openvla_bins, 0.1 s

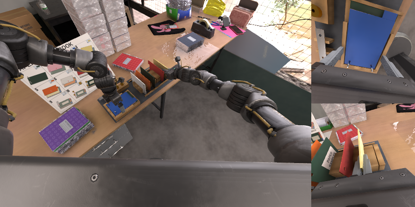R 57 -233 843, -62 -34 71, 73 -59 35, 4. L -225 4 714, 0 52 85, 68 62 -38, 110. Base. Camera 1427, 0 -52 -85

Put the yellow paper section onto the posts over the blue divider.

128 123 119 128 128 128 0 128 123 120 128 128 128 255 128 128 128
